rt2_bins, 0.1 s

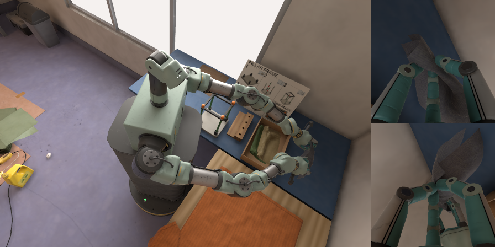R 800 52 945, 79 28 -54, -49 82 -29, 2, tips 0 -1 145, 12 8 144, -11 7 144. L 857 205 928, 84 -1 -54, 53 -23 82, 0, tips 0 12 148, 4 -3 149, -6 -4 148. Base. Camera 182 -427 1875, -6 53 -85, 97 22 7

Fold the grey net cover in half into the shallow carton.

0 128 128 128 128 128 128 254 128 128 128 128 128 128 128 128 128 128 128 128 128 128 128 245 128 128 128 128 128 128 128 128 128 128 128 128
